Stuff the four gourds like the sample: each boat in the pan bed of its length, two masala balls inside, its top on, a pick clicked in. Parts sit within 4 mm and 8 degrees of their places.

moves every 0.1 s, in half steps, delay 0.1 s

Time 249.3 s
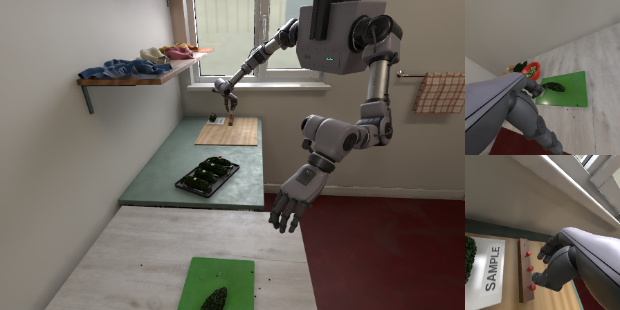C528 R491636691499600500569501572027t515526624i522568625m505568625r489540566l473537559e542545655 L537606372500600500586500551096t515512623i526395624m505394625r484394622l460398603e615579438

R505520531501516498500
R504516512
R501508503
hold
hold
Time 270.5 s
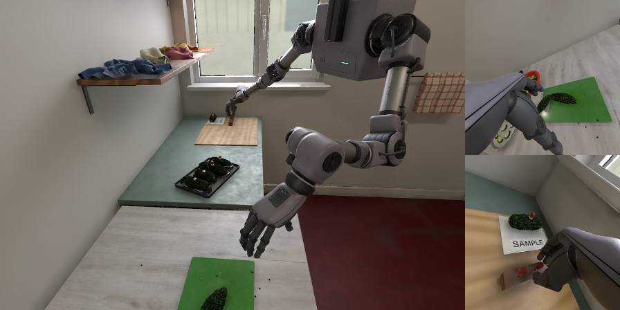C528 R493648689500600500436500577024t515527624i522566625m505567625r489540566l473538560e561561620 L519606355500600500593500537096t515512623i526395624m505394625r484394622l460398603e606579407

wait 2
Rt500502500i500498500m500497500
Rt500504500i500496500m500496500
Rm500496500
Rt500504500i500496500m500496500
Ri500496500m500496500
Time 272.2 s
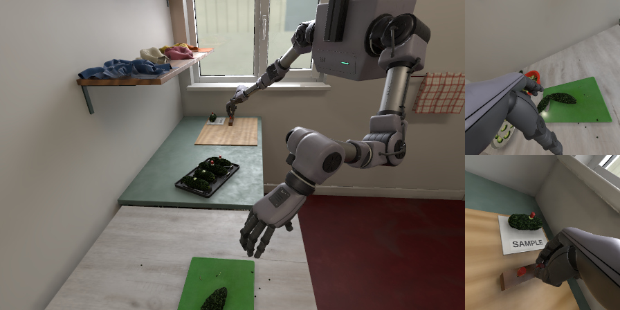C528 R493648689500600500436500577004t515537623i521556625m505555625r489540563l473538557e561561620 L519606355500600500593500537096t515512623i526395624m505394625r484394622l460398603e606579407

R500472500r500500497l500500498
R498446496t500508498r500500497l500500498
R493424484500498500500r500500497l500500498
R482424452500496500500
R471434412500492500500t501510497r500501497l500501498
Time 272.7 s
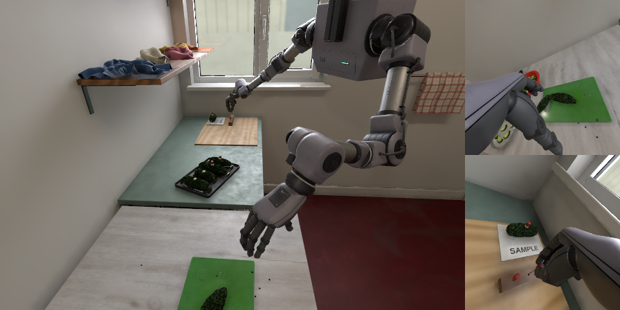C528 R491634685500600501435499576004t515536624i521555625m505555625r489540559l473538554e570544634 L519606355500600500593500537096t515512623i526395624m505394625r484394622l460398603e606579407

R465458385497490501500
R462478374496488500500
R461488371496486500500r500501499l500501498
R460494373498484499500
R458498376500482500500
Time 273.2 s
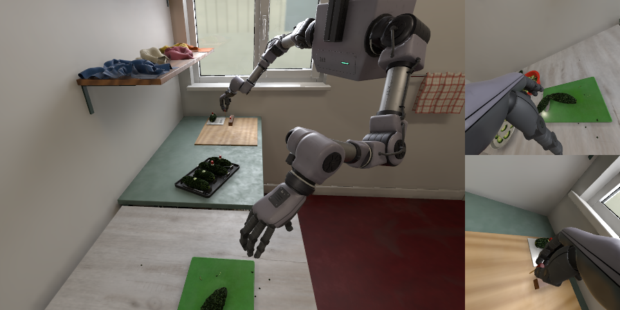C528 R481627654500600501427499568004t515536624i521556625m505555625r488542556l472539551e566530637 L519606355500600500593500537096t515512623i526395624m505394625r484394622l460398603e606579407

R459502375500480500500r500501499l500501500
R459500375499478502500
R459500372499476502500
R462500374499476502500
R464502370500474500500
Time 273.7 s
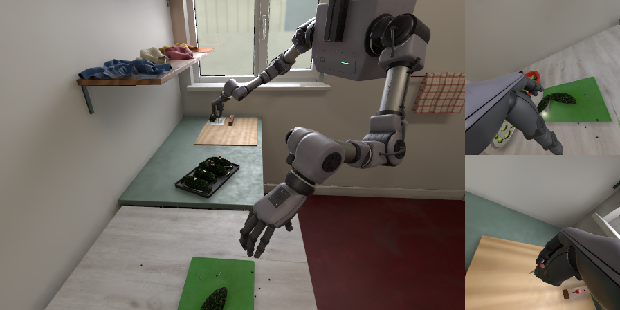C528 R471627621499600500415499553004t515536624i521556625m505555625r488543555l472540551e571559625 L519606355500600500593500537096t515512623i526395624m505394625r484394622l460398603e606579407

R469500371502472501500
R472500368501470503500
R479502373501468503500
R483502375499466502500
R486500370499466502500
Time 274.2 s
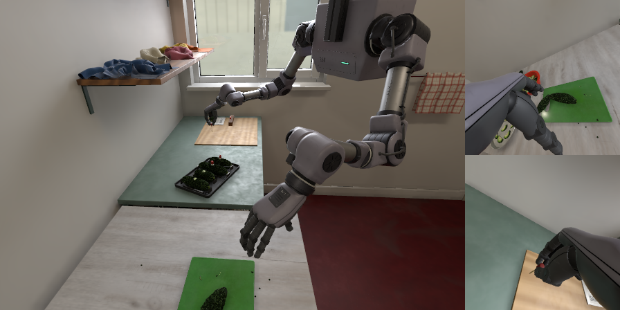C528 R464628588498600501404497528004t515536624i521556625m505555625r488543555l472540551e568580601 L519606355500600500593500537096t515512623i526395624m505394625r484394622l460398603e606579407

R489500367499464502500
R494500368499462502500
R496500369499462502500
R497500370501460503500
R499502371499460502500
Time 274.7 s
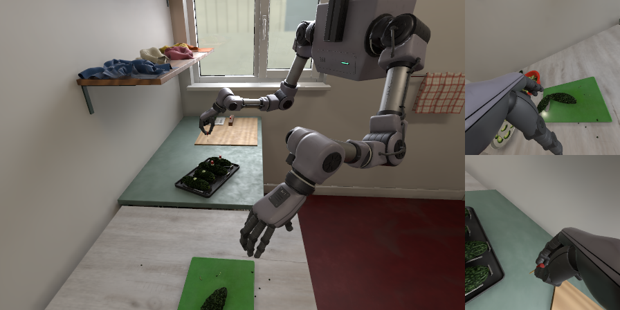C528 R462627553496600500400496494004t515536624i521556625m505555625r488543555l472540551e566591574 L519606355500600500593500537096t515512623i526395624m505394625r484394622l460398603e606579407

R501502372499458502500
R500500369499456502500
R499500371499456502500
R499502371499454502500
R500504381499456502500
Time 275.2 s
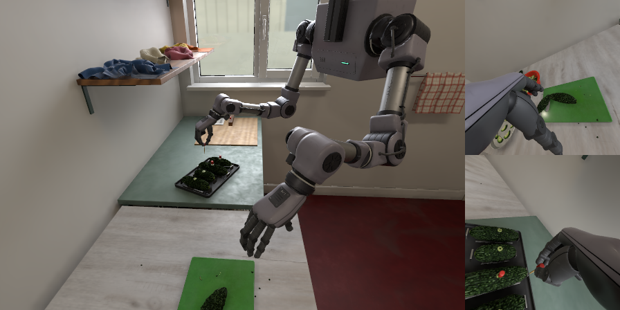C528 R461628519495600498410494456004t515536624i521556625m505555625r488543555l472540551e563592549 L519606355500600500593500537096t515512623i526395624m505394625r484394622l460398603e606579407

R501506391497458501500
R500512418497470501500
R499518448499482502500
R499516474500490500500
R501508491
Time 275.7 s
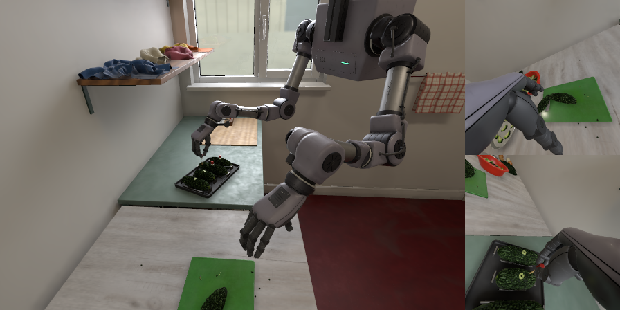C528 R461631500495600496423493436004t515536624i521556625m505555625r488543555l472540551e559589538 L519606355500600500593500537096t515512623i526395624m505394625r484394622l460398603e606579407

R500502500t500509497
hold
hold
hold
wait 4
R499500502
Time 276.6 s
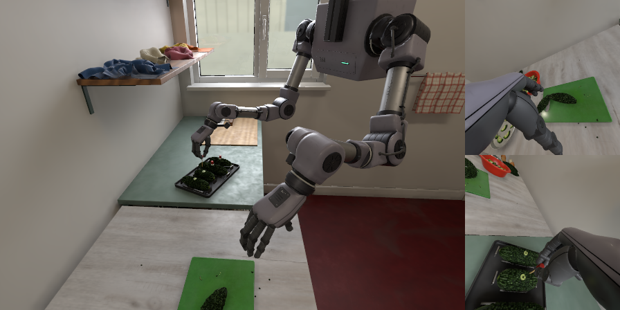C528 R461631500495600496424493436004t515536624i521555625m505555625r488543555l472540551e559589538 L519606355500600500593500537096t515512623i526395624m505394625r484394622l460398603e606579407

hold
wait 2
R500508500499500495500
R501516498499500490500
R501520498500500488500
R499518497499500490500
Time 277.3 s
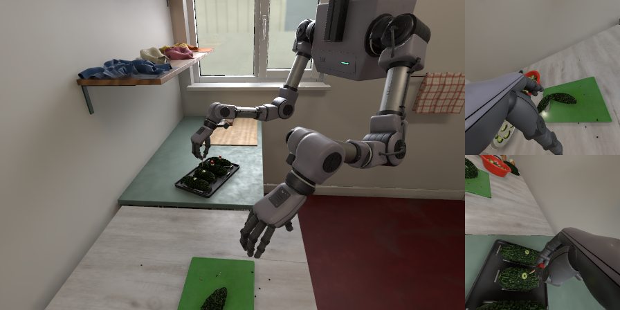C528 R462633500499600495423496436004t515536624i521555625m505555625r488543555l472540551e557588538 L519606355500600500593500537096t515512623i526395624m505394625r484394622l460398603e606579407

R500520500500500493500
R500516500
R501512498
R499510497
hold
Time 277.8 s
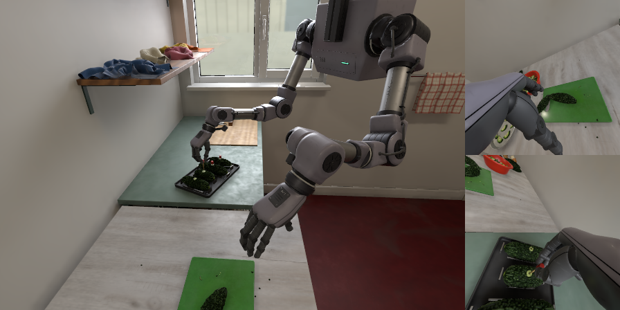C528 R462638499503600495423500436004t515536624i521555625m505555625r488543555l472540551e555588538 L519606355500600500593500537096t515512623i526395624m505394625r484394622l460398603e606579407

hold
hold
hold
R502510501
R502522501
R502528501
